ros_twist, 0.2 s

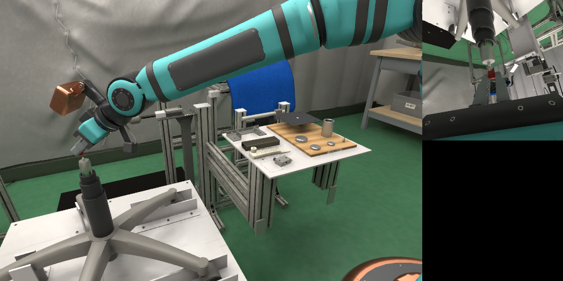R 557 790 194, 41 65 -64, -85 53 0, 12. Base. Camera -86 669 471, 85 -30 -43, -35 -94 -3

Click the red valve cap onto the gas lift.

twist: {linear: {x: 0.004, y: -0.005, z: -0.028}, angular: {x: 0.00, y: 0.00, z: 0.00}}
gripper: {position: 0.000}
cmd_vel: {linear: {x: 0.000, y: 0.000}, angular: {z: 0.00}}
